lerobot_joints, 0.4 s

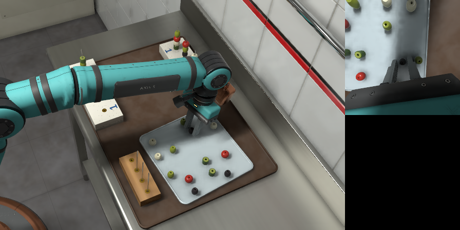R joints 22 18 81 -4 92 -22, 736 -297 33, -21 0 -98, 0 100 0, 25. Camera 109 -810 1132, 44 42 -79, 74 -67 5
{"j1.pos": 22.4, "j2.pos": 18.3, "j3.pos": 81.0, "j4.pos": -4.5, "j5.pos": 92.0, "j6.pos": -22.0, "grip.pos": 23}

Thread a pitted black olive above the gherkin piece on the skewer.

{"j1.pos": 22.5, "j2.pos": 18.2, "j3.pos": 81.8, "j4.pos": -4.2, "j5.pos": 90.9, "j6.pos": -22.1, "grip.pos": 20}
